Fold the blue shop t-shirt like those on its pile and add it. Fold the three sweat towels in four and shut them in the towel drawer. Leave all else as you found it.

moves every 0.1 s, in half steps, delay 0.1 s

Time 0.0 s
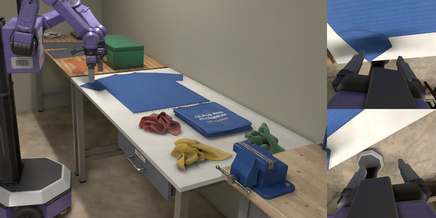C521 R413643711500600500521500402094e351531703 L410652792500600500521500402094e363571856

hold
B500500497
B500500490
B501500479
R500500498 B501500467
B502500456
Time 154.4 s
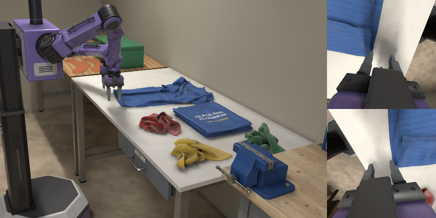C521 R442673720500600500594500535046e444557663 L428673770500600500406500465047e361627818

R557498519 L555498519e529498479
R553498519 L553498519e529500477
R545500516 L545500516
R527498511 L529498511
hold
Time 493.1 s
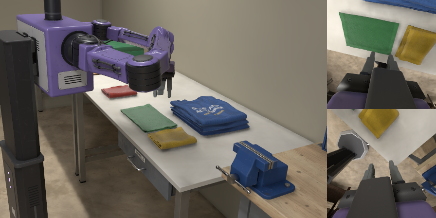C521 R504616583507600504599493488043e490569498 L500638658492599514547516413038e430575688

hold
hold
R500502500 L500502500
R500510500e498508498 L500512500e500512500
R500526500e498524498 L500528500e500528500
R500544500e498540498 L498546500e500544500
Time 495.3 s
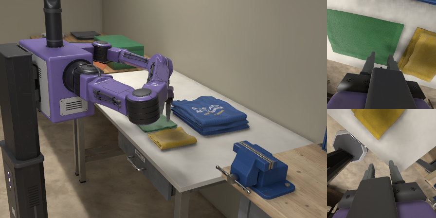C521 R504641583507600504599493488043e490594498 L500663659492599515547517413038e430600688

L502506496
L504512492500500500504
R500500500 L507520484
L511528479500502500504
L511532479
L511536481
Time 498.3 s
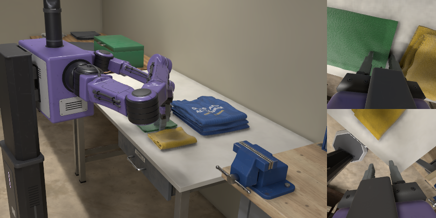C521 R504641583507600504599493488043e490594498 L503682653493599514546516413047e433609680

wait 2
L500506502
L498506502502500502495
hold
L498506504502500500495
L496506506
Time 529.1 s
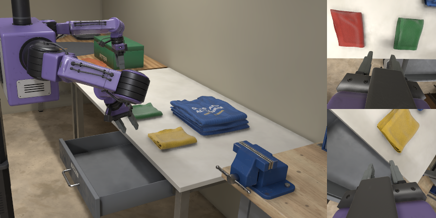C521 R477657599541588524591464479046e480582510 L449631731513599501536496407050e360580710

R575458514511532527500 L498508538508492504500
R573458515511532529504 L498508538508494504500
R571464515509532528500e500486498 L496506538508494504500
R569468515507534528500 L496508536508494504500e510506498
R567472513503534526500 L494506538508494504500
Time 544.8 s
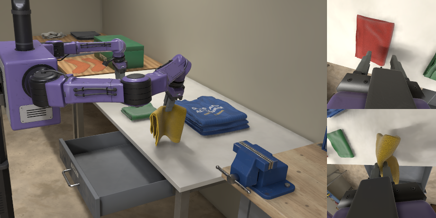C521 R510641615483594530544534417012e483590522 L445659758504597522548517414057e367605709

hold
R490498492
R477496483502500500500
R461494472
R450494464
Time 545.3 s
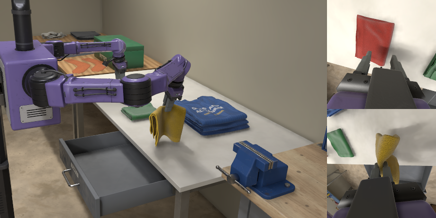C521 R508641613484594530544534417012e482590519 L445659758504597522548517414057e367605709

R444494459502498502500e487500441
R442496459e485506439
R442496459502498502500
R442498459502500502500
R442498459502500502500
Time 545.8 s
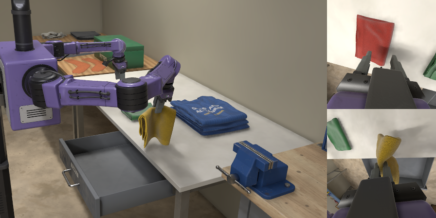C521 R497640605483593531545536418012e479590506 L445659758504597522548517414057e368605709

R442498459502500502500
R442498459502498502500
R442500459502498502500
R438502457
R436504457502500502500e469510443
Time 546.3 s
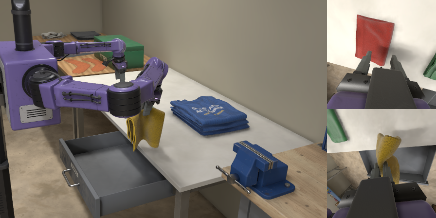C521 R485640596483593533545537419012e474590495 L445659758504597522548517414057e368605709

R434506455502500502500e467514446
R434508455502500504500
R436512457502500504500
R438514459
R446516463502500502500
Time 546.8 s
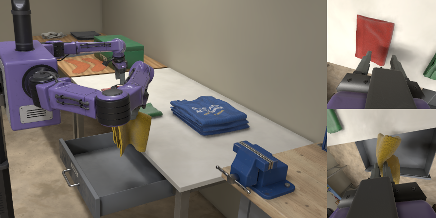C521 R473641588482592535544539419012e469592486 L445659758504597522548517414057e368605709

R454516464502498502500
R462520470504498502500
R471528473504500502500
R475538477504500504500
R477546479504500504500
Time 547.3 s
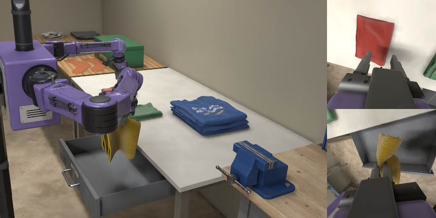C521 R463646580480591537544542420012e460594476 L445659758504597522548517414057e368605709

R479558481504500504500
R483566481504500502500
R487576483504500502500
R491578484506500502500
R495570488
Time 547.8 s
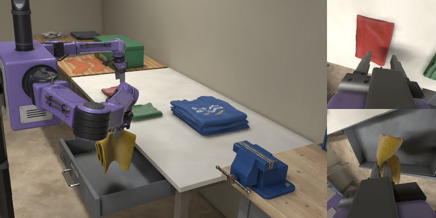C521 R459659576478589539543545422012e456597473 L445659758504597522548517414057e367605709

R498554492504500502500
R500532496
hold
hold
hold
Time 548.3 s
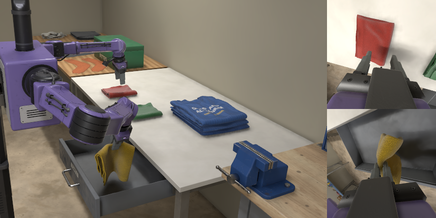C521 R459668575477588541543547423012e456598473 L445659758504597522548517414057e367605709

hold
hold
hold
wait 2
R500508498502500500500
R502518494
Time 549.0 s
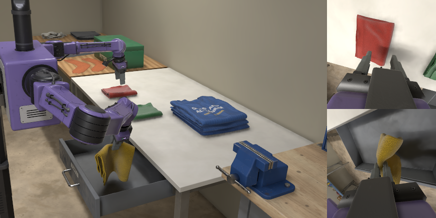C521 R459668575477588541543547423012e456599473 L445659758504597522548517414057e367605709

R504530490504502502500
R505534488506502504500
R507536484506502504500
R509534482506502504500
R511530477506500502500
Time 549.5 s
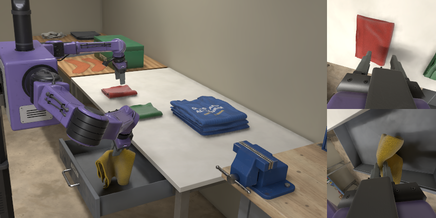C521 R460675573476586545541551424012e454599471 L445659758504597522548517414057e367605709

R513528473506500502500
R515526469504500502500
R517526469504500502500
R516526467
R516526467498500500500
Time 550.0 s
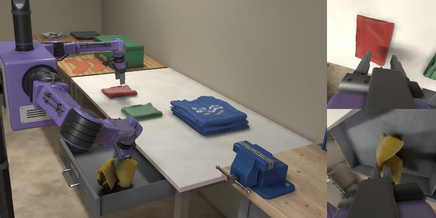C521 R463681567475584548540554426012e450600469 L445659758504597522548517414057e367605709

R516528467494500498500
R517528469492500496500
R517530469492500496500
R517530469492500494500
R517532469490500494500
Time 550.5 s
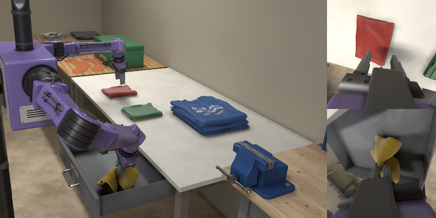C521 R467687560476587544541550424012e449600468 L445659758504597522548517414057e367605709

R517532469488500493500
R517534469484500491500
R517536469479500489500
R515538471477502489500
R515538471477500489500
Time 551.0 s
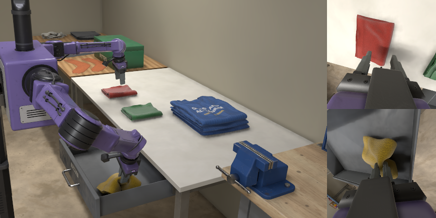C521 R470694554482593533544538418012e451600469 L445659758504597522548517414057e367605709

R515538473477500487500
R513538475477500487500
R513540477475500485500
R511540477473500485500
R509536484477500487500
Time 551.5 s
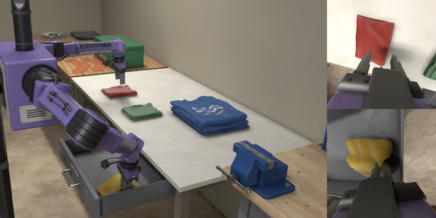C521 R473702549491598517547519414012e456602473 L445659758504597522548517414057e367605709

R505528488482500491500e519514517
R504516492
hold
hold
L500500500
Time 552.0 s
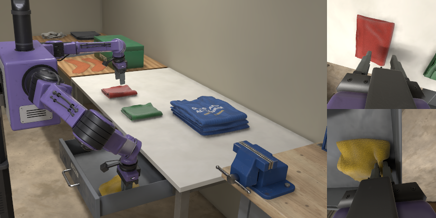C521 R474706548495599510547511412012e458604475 L445659758504597522548517414057e367605709

hold
R500504498
R498498500500500500500
R496486506504500504500
R493470512510500506500
R489456521516500509500
R485446527518500509500
R484442533518500509500
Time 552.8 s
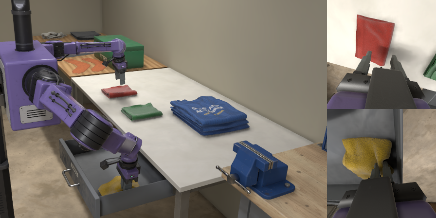C521 R472701549492598515547517413012e455602472 L445659758504597522548517414057e367605709

R482442535514500509500
R480446537512500507500
R480448539512500507500
R478450543512500507500
R478452545512500507500
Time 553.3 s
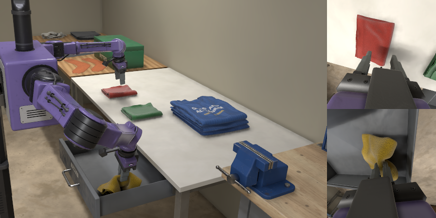C521 R469690556487596524545527415012e453600471 L445659758504597522548517414057e367605709

R474454545510500506500
R474456547510500506500
R474460547510500506500
R474462549510500506500
R474464549508498504500
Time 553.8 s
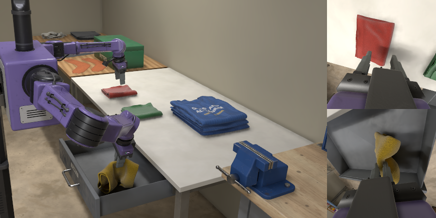C521 R463680566483593532544536418012e455600472 L445659758504597522548517414057e367605709

R472464551508500504500
R471466553508500504500
R471468555508500504500
R471472555508500504500
R471476557508500506500e532508533
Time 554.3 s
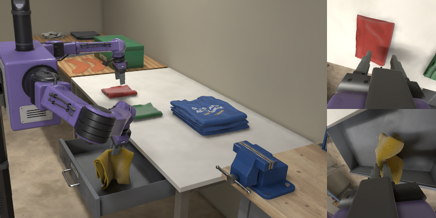C521 R458673577480591537543542420012e461599477 L445659758504597522548517414057e367605709

R471484557508500506500e534510536
R469490556508500506500
R469496556
R469498558506500502500
R469500558506500502500
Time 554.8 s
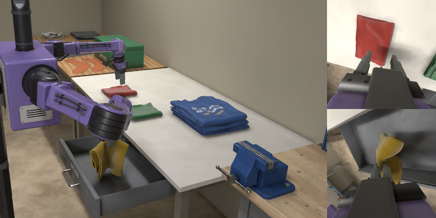C521 R451670589477588541542547422012e469601486 L445659758504597522548517414057e367605709

R469502558508500504500
R469504558508500504500
R473506553506500504500
R476506543e522516541
R483504529504500502500
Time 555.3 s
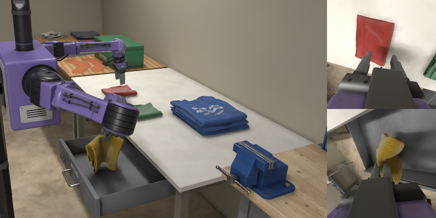C521 R445671601475586545541551424012e475603498 L445659758504597522548517414057e367605709

R491502514
hold
hold
hold
hold
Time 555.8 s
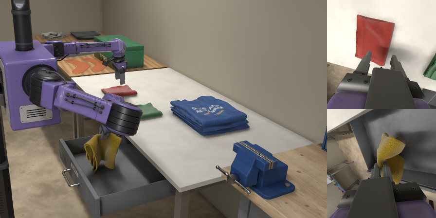C521 R443672604475585546540553425012e476604499 L445659758504597522548517414057e367605709

hold
hold
R502506496502500500500
R506516492504500502500
R507524488506500504500
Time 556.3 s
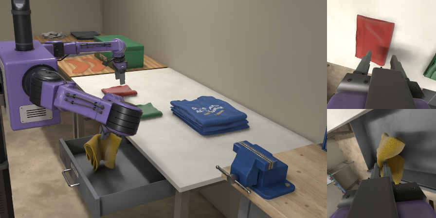C521 R443672603475585547540553425012e476605498 L445659758504597522548517414057e367605709

R511528481508500504500
R511526477510500506500
R513524475510500506500
R515520473508500504500
R517514471506500504500
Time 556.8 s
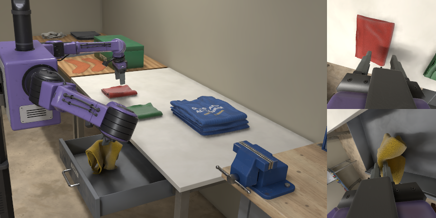C521 R446677600472581552539559429012e472606491 L445659758504597522548517414057e367605709

R518510467506500504500
R518508465506500504500
R518508463506500504500
R518508463
R518508463504500502500
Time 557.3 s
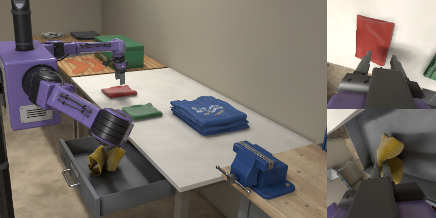C521 R450680593470578555537563431012e466605484 L445659758504597522548517414057e367605709

R518510463504500502500
R518510463504500502500
R520510465504500502500
R518510465
R518512465502500502500
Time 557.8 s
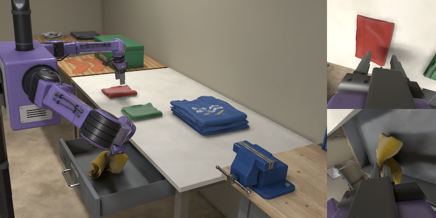C521 R454682585469576557536565433012e461604478 L445659758504597522548517414057e367605709

R518512465502500502500
R518512465
R518512465502500502500
R516512465
R515512471502500502500
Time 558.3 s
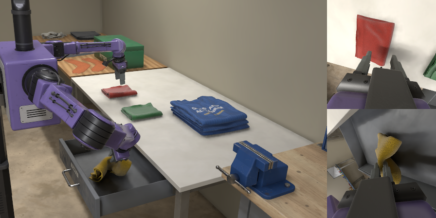C521 R457684578468575558536566434012e457603474 L445659758504597522548517414057e367605709

R511508477
R507504488
R504502494
hold
hold
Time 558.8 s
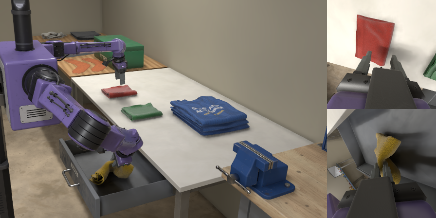C521 R459686574468574559535567434012e455602473 L445659758504597522548517414057e367605709

hold
R504504494496500496500
R507510486492500494500
R513516477486502491500
R515522471479502489500
R517524469477500487500
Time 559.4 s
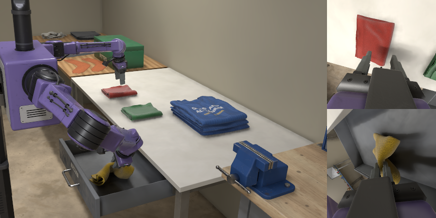C521 R461687572471578555537562431012e455602472 L445659758504597522548517414057e367605709

R516526467475500487500
R516526467475500487500
R516528467475500487500
R517528469473500485500
R517530469473500485500
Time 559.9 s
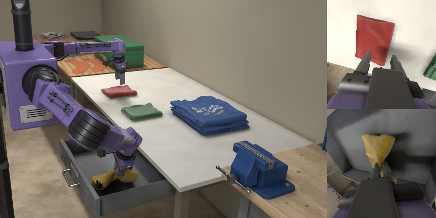C521 R464693565478589540542546422012e456602473 L445659758504597522548517414057e367605709

R517528471473500485500
R517530469473500485500
R517528469473500487500
R516528467475500487500e511512512
R517526469477500487500
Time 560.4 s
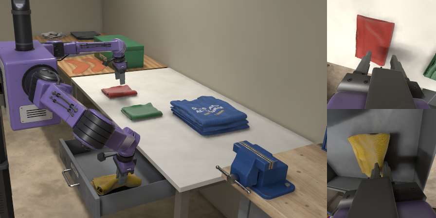C521 R468699559488597523546526415012e459603476 L445659758504597522548517414057e367605709

R516526467479500489500
R516522467481500489500
R516520467482500491500
R516518467486500493500
R516516467490500494500
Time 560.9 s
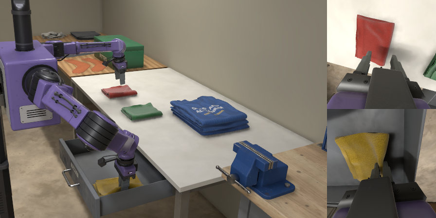C521 R471704552496599509547510412012e460605477 L445659758504597522548517414057e367605709

R515512471494500496500
R511508477496500498500
hold
R504502494
hold
